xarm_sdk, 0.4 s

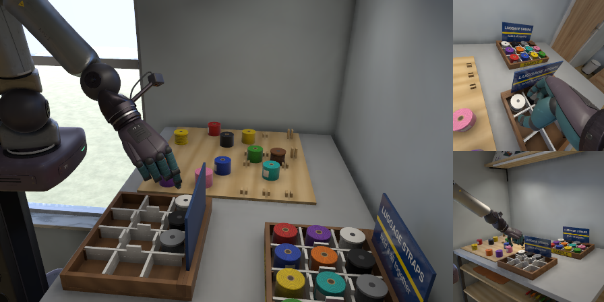R 462 -208 101, 28 20 -94, 59 -81 0, 31, tips 15 15 124, 15 78 126, 7 44 74, -10 41 65, -21 39 60. Base. Camera 576 -857 455, 1 91 -41, 100 0 2
arm.set_servo_cartesian([462.4, -208.1, 100.8, 179.7, -20.0, 36.4])
arm.set_gripper_position(271)
arm.move_thumb(15.0, 15.3, 124.4)
arm.move_index(14.6, 78.2, 125.6)
arm.move_middle(6.7, 43.8, 73.9)
arm.move_ring(-9.6, 40.9, 65.4)
arm.move_little(-21.4, 39.3, 59.6)
base.move(0.0, 0.0, 0.0)

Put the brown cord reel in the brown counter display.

arm.set_servo_cartesian([495.2, -96.0, 97.5, 180.2, -20.1, 37.7])
arm.set_gripper_position(272)
arm.move_thumb(14.3, 14.6, 124.4)
arm.move_index(14.7, 77.8, 125.6)
arm.move_middle(6.7, 43.8, 73.4)
arm.move_ring(-9.7, 40.0, 65.7)
arm.move_little(-21.2, 39.2, 59.1)
